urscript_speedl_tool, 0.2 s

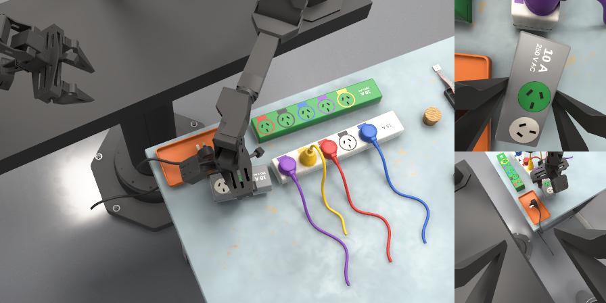R -247 1013 611, 58 82 0, 9 -7 -99, 66. L 60 1250 509, 18 98 -2, 23 -6 -97, 54. Camera 2094, 2 91 42, 100 -2 0

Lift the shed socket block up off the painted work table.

speedl(in_tool([0.000, 0.000, 0.000, 0.00, 0.00, 0.00]), a=5) # right
rq_move(0) # right
speedl(in_tool([-0.006, -0.013, 0.010, 0.04, -0.01, -0.26]), a=5) # left
rq_move(84) # left
